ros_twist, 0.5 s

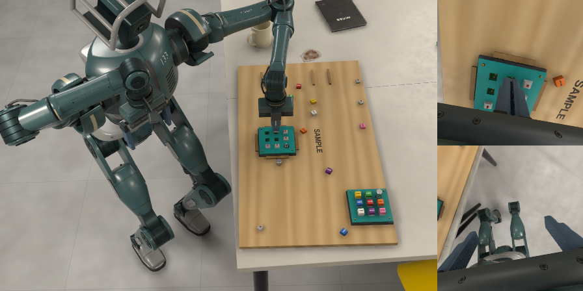R 322 -144 374, 0 0 -100, 0 -100 0, 110. L 342 307 59, 0 1 -100, 68 73 0, 3. Base. Camera 1239 -591 1450, -53 38 -76, 66 75 -8

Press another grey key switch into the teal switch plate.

right_twist: {linear: {x: 0.000, y: 0.000, z: 0.000}, angular: {x: 0.00, y: 0.00, z: 0.00}}
right_gripper: {position: 0.110}
left_twist: {linear: {x: -0.001, y: 0.002, z: -0.034}, angular: {x: -0.02, y: -0.01, z: 0.00}}
left_gripper: {position: 0.000}
cmd_vel: {linear: {x: 0.000, y: 0.000}, angular: {z: 0.000}}
